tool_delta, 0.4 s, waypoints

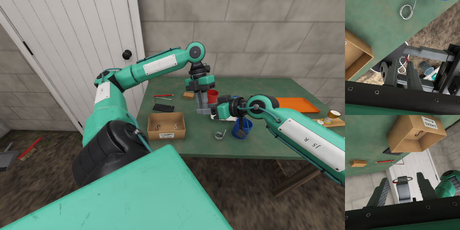R 132 358 426, -64 52 57, -72 -15 -67, 56. L 126 354 435, 20 89 -41, 66 -43 -61, 17. Camera 549, 0 68 73, 100 0 0

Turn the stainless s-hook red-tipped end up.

R500500500500500500478 L500500500500500500496
